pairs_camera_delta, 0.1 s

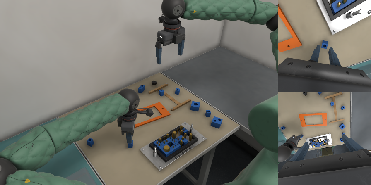R 130 -153 1030, 2 79 61, 80 -37 47, 110. L -39 192 1047, 2 79 61, -9 61 -79, 29. Camera 1653, -1 -79 -61

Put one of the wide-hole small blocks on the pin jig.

R: position x=+0 y=+0 z=+0 rotation rx=+0.0 ry=+0.0 rz=+0.0 | L: position x=+0 y=+3 z=+3 rotation rx=+0.1 ry=+0.0 rz=+0.0
